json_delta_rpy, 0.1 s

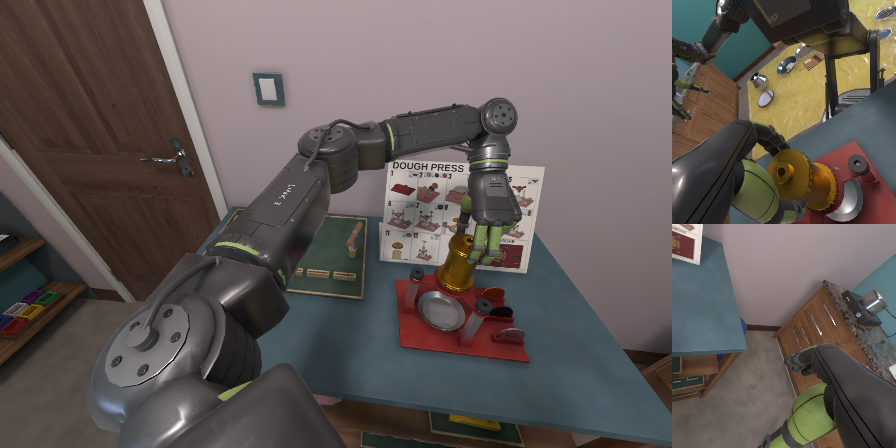R 423 -296 251, 0 0 -100, 100 0 0, 96, tips 15 -12 123, 21 106 124, 4 106 125, -13 107 122, -28 104 102. L 502 187 239, 1 0 -100, 66 75 0, 59, tips 16 -11 124, 24 -84 125, 6 -84 126, -10 -42 56, -22 -42 51. Base. Head 51 38. Camera 77 66 573, 50 61 -62, 77 -63 0

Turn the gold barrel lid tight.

{"left": {"position": {"x": -0.1, "y": -0.9, "z": -0.2}, "rotation": {"roll": -0.1, "pitch": 0.1, "yaw": -8.4}, "grip": 0.46}}
